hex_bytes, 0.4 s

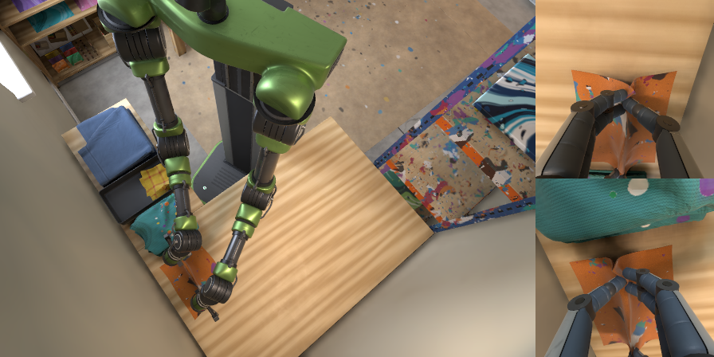R -248 1345 84, 0 100 0, 83 0 56, 0, tips 0 -7 146, 12 6 147, -12 6 147. L -139 1344 -69, 0 100 0, -83 1 -56, 0, tips 0 5 146, 12 -5 146, -12 -5 147. Base. Camera 1399, 7 95 30, 100 -7 0

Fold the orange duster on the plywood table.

8067FC69F800800800FFF8008008008008008008008008007FE80D6A1800800800FFF800800800800800800800800800800800800
